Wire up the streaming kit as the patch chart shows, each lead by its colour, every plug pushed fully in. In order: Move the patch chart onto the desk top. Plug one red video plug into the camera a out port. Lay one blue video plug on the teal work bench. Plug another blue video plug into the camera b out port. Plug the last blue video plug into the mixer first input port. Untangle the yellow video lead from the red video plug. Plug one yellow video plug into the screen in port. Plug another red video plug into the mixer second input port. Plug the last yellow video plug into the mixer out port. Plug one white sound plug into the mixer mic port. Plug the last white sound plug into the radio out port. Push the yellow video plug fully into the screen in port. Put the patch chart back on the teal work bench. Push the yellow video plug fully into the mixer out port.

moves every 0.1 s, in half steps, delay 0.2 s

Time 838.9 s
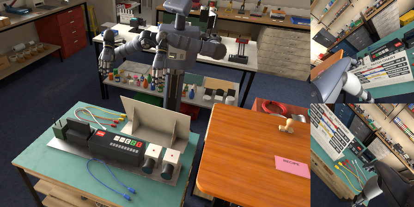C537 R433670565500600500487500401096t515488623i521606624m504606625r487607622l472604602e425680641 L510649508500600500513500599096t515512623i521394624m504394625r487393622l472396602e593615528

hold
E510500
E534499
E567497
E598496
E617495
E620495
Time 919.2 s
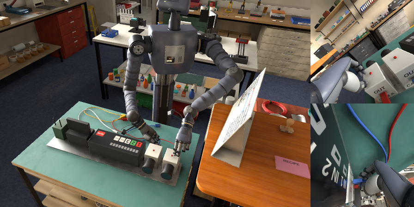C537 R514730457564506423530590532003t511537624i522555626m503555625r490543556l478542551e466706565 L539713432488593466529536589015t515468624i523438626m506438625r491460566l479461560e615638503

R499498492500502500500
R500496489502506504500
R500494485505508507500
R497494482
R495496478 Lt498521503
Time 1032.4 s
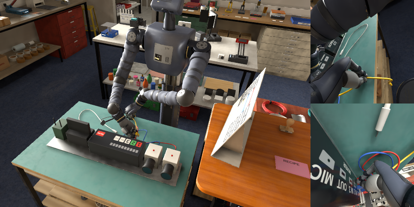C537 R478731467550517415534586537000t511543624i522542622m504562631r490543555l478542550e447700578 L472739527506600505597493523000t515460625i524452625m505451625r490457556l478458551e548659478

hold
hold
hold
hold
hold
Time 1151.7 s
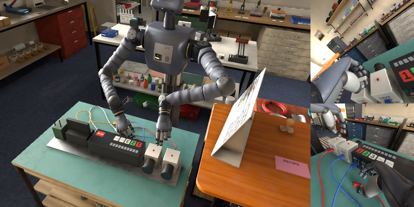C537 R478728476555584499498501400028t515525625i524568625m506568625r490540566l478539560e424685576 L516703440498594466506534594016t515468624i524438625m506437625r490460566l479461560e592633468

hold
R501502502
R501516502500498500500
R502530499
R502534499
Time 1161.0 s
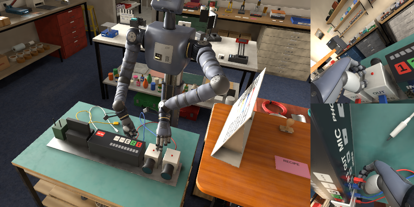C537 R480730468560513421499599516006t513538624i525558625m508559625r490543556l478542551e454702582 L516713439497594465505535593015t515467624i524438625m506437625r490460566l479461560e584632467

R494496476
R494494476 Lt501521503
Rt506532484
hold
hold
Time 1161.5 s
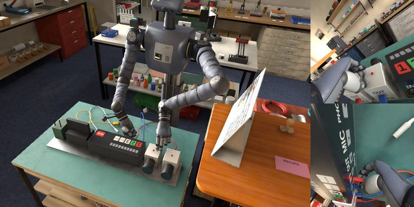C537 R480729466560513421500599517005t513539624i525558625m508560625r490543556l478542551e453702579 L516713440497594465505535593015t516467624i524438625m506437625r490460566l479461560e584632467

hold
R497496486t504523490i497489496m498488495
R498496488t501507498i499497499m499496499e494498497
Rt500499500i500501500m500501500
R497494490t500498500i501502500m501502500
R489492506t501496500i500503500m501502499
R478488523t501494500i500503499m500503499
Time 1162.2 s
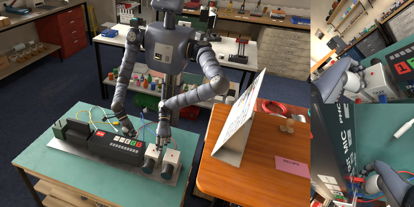C537 R479729466560513421500599516008t512538624i524560626m508562626r490543556l478542551e452701579 L516713440497594465505535594015t515468624i524438625m506437625r490460566l479461560e584632467

R475482534t501486500i500511499m500510499r500498503l500500503
R480474538t502487501i499510500m499510499r500498507l501498505
R491456543m498507500r500499505l501497505
R500438547499498503500i499501500m498500500r500500503l501498504
R505438543495492507500t501498500r500500502l500500503 Lt501520503
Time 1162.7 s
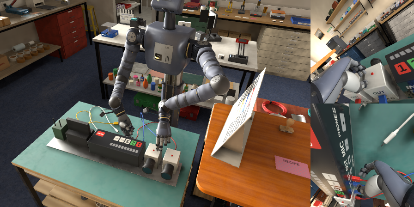C537 R475725472560512421500599515026t513529624i525568625m509570625r490542557l478542552e449702586 L516713439497594465505535594016t515468624i524438625m506437625r490460566l479461560e585632467

R507448530489484513500l500500502
R510466515485476522500r500500502l500500502
R513482502481470528500r500500502
R515488494478466530500r500500502
R514490492476466531500l500500501
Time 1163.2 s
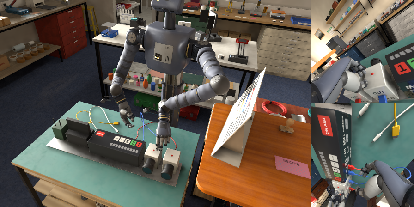C537 R477710483567514427488599507036t515522625i524572625m507573625r490541563l478539558e443700593 L516713440497594465505535594015t515468624i524438625m506437625r490460566l479461560e585632467

R515490494476466531500r500499501e469484489
R515488494477466533500
R512490496479466532500
R510492497479466532500
R506496499479466532500 Lt500520502
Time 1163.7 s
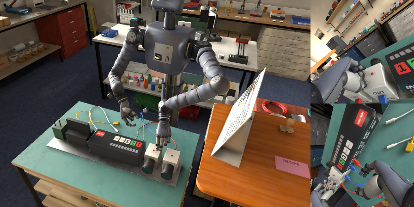C537 R482707483582523447460589477036t515521625i524572625m507573625r490540566l478539560e436696590 L516713440497594465505535594015t515468624i524438625m506437625r490460566l479461560e585632467

R501498502481466533500
R497502504481468533500
R494504506481466533500
R490506510484466534500
R488508511485466535500
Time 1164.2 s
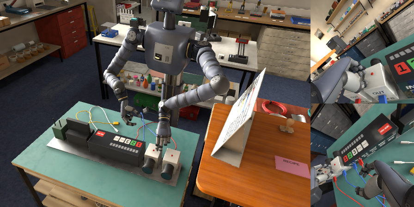C537 R483706485585542469448567447036t515521625i524572625m507573625r490540566l478539560e429692587 L516713439497594465505535594016t515468624i524438625m506437625r490460566l479461560e584632467

R484512513485466535500
R478514514485466535500
R475514516485466535500
R474516519488466536500 Lt500519502
R467516522489466535500
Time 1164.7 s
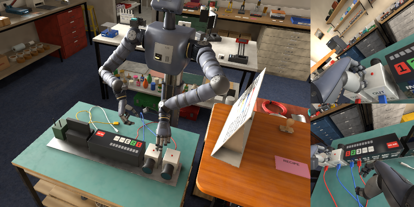C537 R479709490574566487452539421036t515521625i524572625m507573625r490540566l478539560e421685587 L516713439497594465505535594016t515468624i524438625m506437625r490460566l479461560e584632467

R460516523489466535500
R453516527490466537500
R445516529493466538500
R437516534496466539500e461452525
R433516536496466539500 Lt501519503
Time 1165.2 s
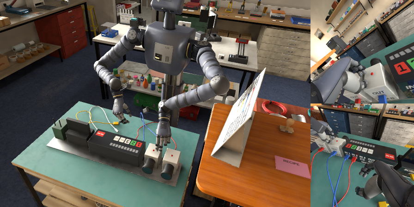C537 R468714497549587500472515405036t515521625i524572625m507573625r490540566l478539560e412677591 L516713439497594465505535594016t515468623i524438625m506437625r490460566l479461560e584632467

R431518537497466536500
R433524536498468535500
R448538526496476527500
R467552515498484517500
R483552507500492509500
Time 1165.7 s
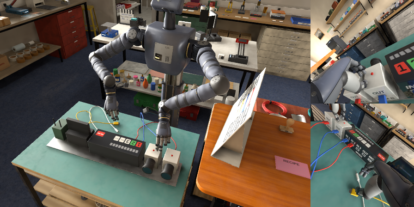C537 R449720508513599506500506400036t515521625i524572625m507573625r490540566l478539560e403665600 L516713440497594465505535594015t515468623i524438625m506437625r490460566l479461560e584632467

R494544501 Lt501519503
R499528498501500502500
hold
hold
Lt501518503
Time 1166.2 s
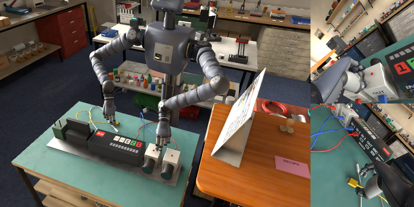C537 R444731511504600506507505400036t515521625i524572625m507573625r490540566l478539560e404667603 L516713440497594465505535594015t515468624i524438625m506437625r490460566l479461560e584632467

R499502498499500498500t500503500i500497500m500497500
R504510503496498497500t500508498m499496499l501500499
R508520507493496495500t500503500m500497500l501500500
R508524507493496495500t501509498i500496499m500496499r500500499l500500499 Lt501519503
R505526504495498498500t500497501i500501500m500501501r500500501l500500501
R503526501i500501500m500501500
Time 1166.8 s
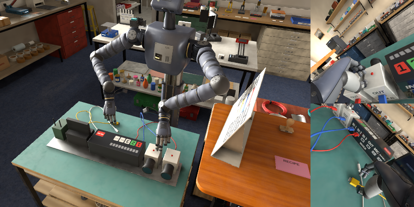C537 R445733512506600503509502400028t515527624i524569625m506569625r490540566l479539559e405667605 L516713440497594465505535594015t515467624i524438625m506437625r490460566l479461560e584632467

R501522497t499495501m500501501r500500501
R500514496t500498500
hold
hold
hold
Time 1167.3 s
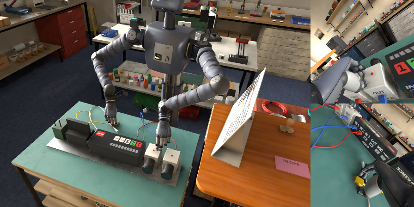C537 R446739513507600500510500400030t515524624i524570625m506569625r490540566l479539560e406669606 L516713440497594465505535594015t515467624i524438625m506437625r490460566l479461560e584632467

Rt500504500i500496500m500495500 L502500504t501526501i500494500m500494500
L501480511502504495500t500528501
Rt500504500m500495500 L493476533495510487500t499524500
Rt500504500i500496500m500495500 L483480561490518478500t499503500
Ri500496500m500495500 L475492588490526469500t500486499
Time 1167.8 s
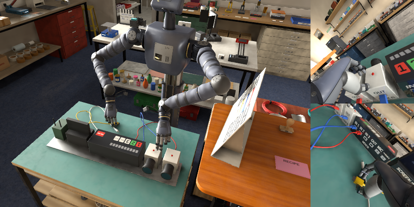C537 R446739512507600500510500400025t515527624i524567625m506566625r490540566l479539560e406669606 L516711441498594466507534594037t516486626i524434625m506433625r490460566l479461560e585630467

Rt500504500m500495500 L472506604489530463500t500482499
R498502501t500499500i500496500m500501500 L471516606488532461500t500486499
Rt500505499i500499500m500497499l500500499 L473518605489532463500t500493499
Rt501515495i499494498m499493497r500500498l500500497 L478522594489528467500
R500498500t502525491i498490496m499488495r500500497 L482528576490522473500
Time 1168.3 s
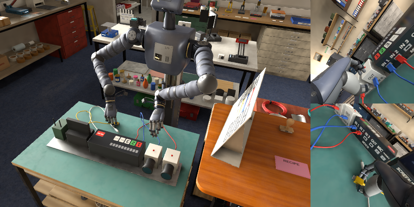C537 R446739512507600500510500400019t515528625i524563625m507562626r490540566l479539560e406669606 L511709464515588455540536584032t515478625i524432625m506431625r490460566l479461560e567631467

R500480500t503527490i498488495m499487494r500500497l501500497 L488534545495512482500
R502460499502502499500m499487494r500500497l501501497 L496536518498506492500
R508452494506510494500t502525491i498488496r500500497 L500524504
R513458491511520492500r500500497l500500498
R520476487517530489500r500500497l500500498
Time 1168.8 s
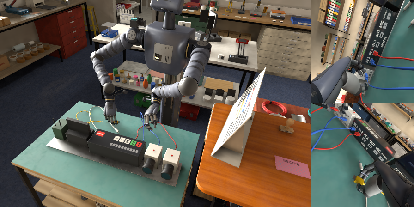C537 R445735513507600501509500400015t515531624i523561625m506561625r490540563l479540556e405668606 L507717481524580445561532573029t515475624i524432625m506431625r490460566l479461560e548639472

R523490483522536486500e514524458
R523498483524540485500r500501497l500501498e516524453
R523500483524542485500
R525498484523542488500
R523496483522542490500r499501499l500501498
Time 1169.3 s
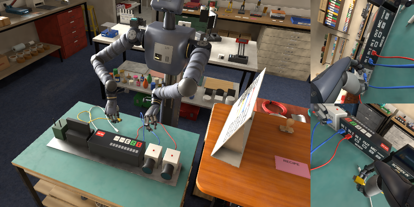C537 R451728509521597513481517403015t515531624i523562625m505561625r490540559l479540553e407671598 L507718481524580445561532573029t515475624i524432625m506431625r490460566l479461560e548639472

R521498484520542491500
R521500484520544494500
R518498483520544499500r500501499
R518496483517544502500
R517496482515546508500
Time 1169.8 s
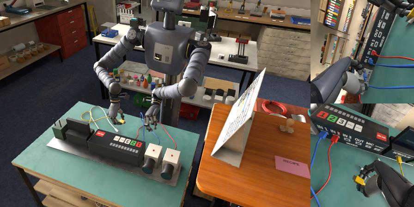C537 R458728505538590520447539425015t515531624i523562625m505561625r490541557l478542551e414679586 L507718481524580445561532573029t515475624i524432625m506431625r490460566l479461560e548639472

R516498483516546509500
R514498484513544511500
R512496484509544513500
R509496484507544517500e535506456
R509496484504544520500t501525491r500501499e535504456
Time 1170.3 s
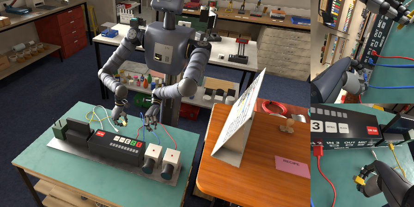C537 R462727501541589517421544457015t515531624i523562625m505561625r490542556l478542551e424684573 L507718481524580445561532573029t515475624i524432625m506431625r490460566l479461560e548639472

R507496483501542522500e537506460
R507496483499540523500e515482451
R505496484496540527500e486442432
R500496484495540528500e481422422
R498498483495540528500e494422421
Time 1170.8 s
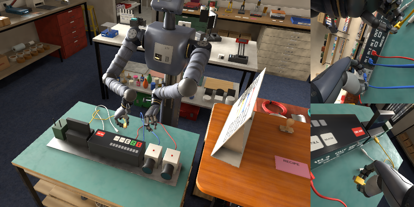C537 R464726495528596504404528499015t514531624i523561625m505561625r490543556l478542551e433684561 L507718481524580445561532573029t515475624i524432625m506431625r490460566l479461560e548639472

R497498481495538525500e511432428
R496498475497528520500e522456447
R494502472498518513500e527480465
R491506466498512508500e525490475
R487508459498506505500
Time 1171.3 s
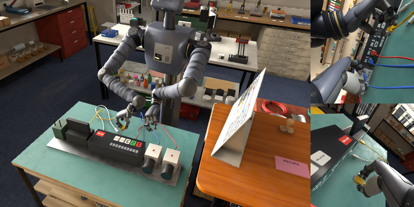C537 R462726489502600494405504531015t514531624i523561625m505561625r490543556l478542551e433666542 L507718480524580445561532573029t515475624i524432625m506431625r490460566l479461560e548639472

R487510459
R489510463500500500500
R493504479
hold
R500500500
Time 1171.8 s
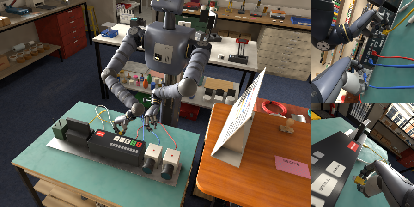C537 R459728479497600494407500537015t514531624i523561625m505561625r490543556l478542551e439664536 L507718481524580445561532573029t515475624i524432625m506431625r490460566l479461560e548639472

hold
hold
hold
hold
hold
R502498504
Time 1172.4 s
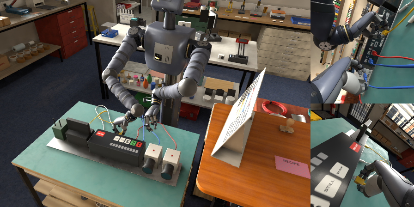C537 R459728478497600493407500537015t514531624i523561625m505561625r490543556l478542551e440664536 L507718481524580445561532573029t515475624i524432625m506431625r490460566l479461560e548639472

hold
hold
hold
R499500494503496505500
R498500488505492509500
R499500485505492509500
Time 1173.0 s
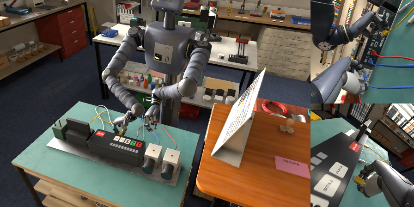C537 R459728478497600494407500537015t514531624i523561625m505561625r490543556l478542551e440664536 L507718481524580445561532573029t515475624i524432625m506431625r490460566l479461560e548639472

R498500488504494507500
hold
hold
hold
hold
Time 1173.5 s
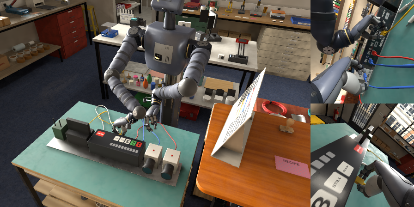C537 R458728475491600497405493531015t514531624i523561625m505561625r490543556l478542551e444663533 L507718480524580445561532573029t515475624i524432625m506431625r490460566l479461560e548639472

R501500497498500501500
R502500495496498502500
R501500493
R497498490
R496498488
R499500489
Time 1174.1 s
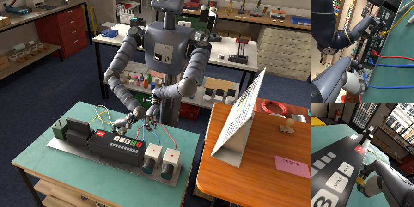C537 R458728474491599495405492531015t514531624i523561625m505561625r490543556l478542551e444663533 L507718481524580445561532573029t515475624i524432625m506431625r490460566l479461560e548639472

R500500491
hold
R501500493
hold
R502500492t506528489i499487496m500484493
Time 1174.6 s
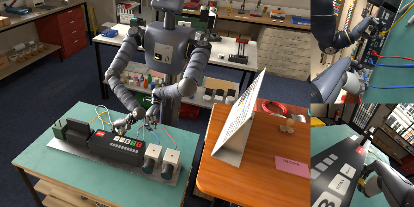C537 R458728473491599496405492531015t512531624i523561625m505561625r490543556l478542551e445662532 L507718481524580445561532573029t515475624i524432625m506431625r490460566l479461560e548639472

R502500487499506498500t506531487i499486495m500483492
R503500485499512498500
R502500483t507531487
R500500479
R499500478i498485494m500482491
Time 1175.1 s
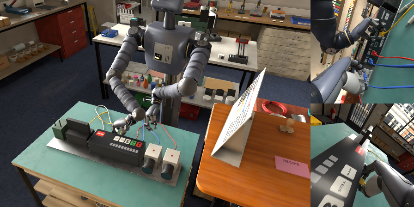C537 R458728473491600496407493536015t512531624i524561625m505562625r490543556l478542551e447662531 L507718481524580445561532573029t515475624i524432625m506431625r490460566l479461560e548639472

R499500478t507531486i498486494m500483492 L500502496
R501500481
hold
hold
hold
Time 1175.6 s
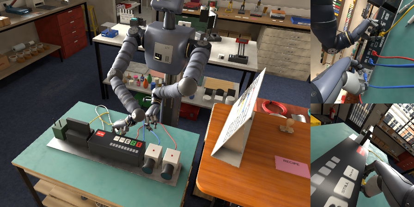C537 R458728471491600497407493536015t511532623i524561625m506562625r490543556l478542551e449662530 L507718481524580445561532573029t515475624i524432625m506431625r490460566l479461560e548639472

R502500487t504516495i499492498m500491497
R502500490t501500500i500499500m500499500
R502500490t500498500i500501500m500501500
R502498492500500500500t500497500i500502500m500502500
R504482495t501496500i500503499m500503499
R504464498t501495500i500504499m500504499r500499502l500499501e486480496
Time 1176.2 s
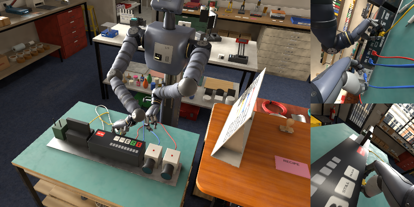C537 R458728471491599496407493536018t511531623i524563625m506564626r490543556l478542551e448662530 L507718481524580445561532573029t515475624i524432625m506431625r490460566l479461560e548639472

R505452502t503496501i500504500r500498506l500498505e481474494
R504450507i500505501m500502500r500499504l500499504e478476498
R508442516r500499503l501498504e470458495
R510432527499498498500t502500500i500499500m500499500r500499505l501499504e459430490
R509430534501494497500t501500500l501499504e457418491
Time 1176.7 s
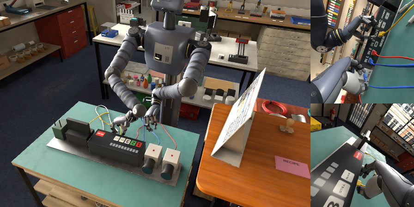C537 R459719471491599496407493536029t513525624i524569625m506569625r490541560l478540554e445658529 L507718480524580445561532573029t515475624i524432625m506431625r490460566l479461560e548639472

R508436532501490493500r500500504e457428500
R505458522498480488500e454442511
R499484512497468481500r500500501l500500501e449460523
R495500503497462477500e446476531
R493508499496460475500
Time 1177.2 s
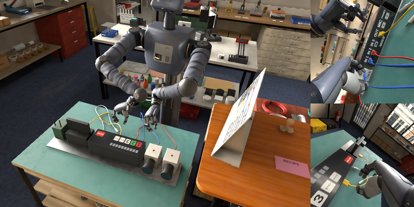C537 R461703478496600493404498528028t515525624i524568625m506568625r490540565l479539559e433639529 L507718481524580445561532573029t515475624i524432625m506431625r490460566l479461560e548639472

R493512499493460474500
R494510497491460475500
R489512497490460478500
R483514498490460481500
R472516499484460486500
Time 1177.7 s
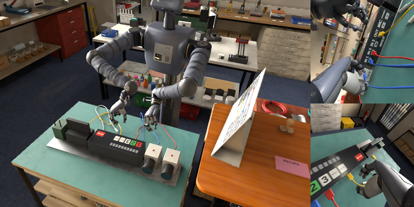C537 R461704478520598491402519494028t515525624i524568625m506568625r490540566l479539559e419637540 L507718481524580445561532573029t515475624i524432625m506431625r490460566l479461560e548639472

R457516500477462492500
R444520505477468499500
R435526510481476508500
R429532515493486520500
R425536522505494531500
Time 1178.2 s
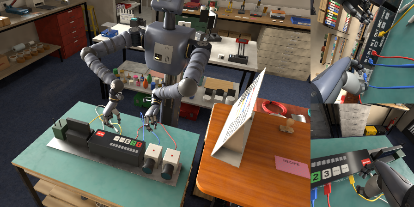C537 R452709478536592486416525452028t515525624i524568625m506568625r490540566l479539559e406639557 L507718481524580445561532573029t515475624i524432625m506431625r490460566l479461560e548639472

R426540526513500536500
R432546525515506537500e506504490
R450554520513506529500e513512482
R464562510509504518500i501505501e516524483
R482556505505502509500i500501500e512524489
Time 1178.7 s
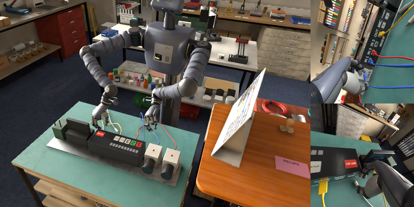C537 R433718483514599491416507447026t515525624i523564624m506568625r490540566l479539559e403641562 L507718481524580445561532573029t515475624i524432625m506431625r490460566l479461560e548639472

R488546499i501508502
R494530494i502510502
R494528492i502510502
Ri502508501
hold
